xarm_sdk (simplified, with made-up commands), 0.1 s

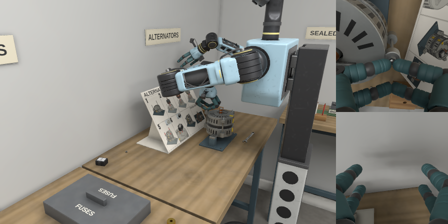R 586 -301 330, 78 -9 -61, -11 -99 0, 87, tips 19 -52 131, 19 52 131, -19 52 131, -19 -52 131. L 321 -61 141, 3 -16 -99, 99 12 1, 1, tips 19 8 109, 19 -9 109, -19 -6 108, -19 5 108. Base. Camera -151 1065 565, 50 -79 -34, -85 -53 0
right.set_servo_cartesian([585.6, -301.3, 330.0, -179.9, -52.2, -6.6])
right.set_gripper_position(662)
right.move_thumb(18.7, -51.6, 130.9)
right.move_index(18.6, 51.6, 131.4)
right.move_middle(-18.6, 51.8, 131.4)
right.move_ring(-18.6, -51.7, 131.3)
left.set_servo_cartesian([320.5, -60.8, 140.8, 179.6, 9.4, 97.0])
left.set_gripper_position(6)
left.move_thumb(18.6, 8.4, 109.2)
left.move_index(18.6, -8.7, 109.0)
left.move_middle(-18.6, -6.2, 107.7)
left.move_ring(-18.6, 5.4, 107.9)
base.move(0.0, 0.0, 0.0)

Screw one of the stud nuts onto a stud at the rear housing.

right.set_servo_cartesian([585.8, -301.4, 330.0, -180.0, -52.2, -6.5])
right.set_gripper_position(659)
right.move_thumb(18.7, -51.8, 130.9)
right.move_index(18.6, 52.1, 131.4)
right.move_middle(-18.6, 51.7, 131.4)
right.move_ring(-18.6, -52.5, 131.1)
left.set_servo_cartesian([307.8, -58.3, 139.4, 180.1, 9.4, 59.0])
left.set_gripper_position(0)
left.move_thumb(18.6, 2.4, 105.2)
left.move_index(18.6, 0.3, 103.0)
left.move_middle(-18.6, -0.3, 103.9)
left.move_ring(-18.6, -0.5, 103.1)
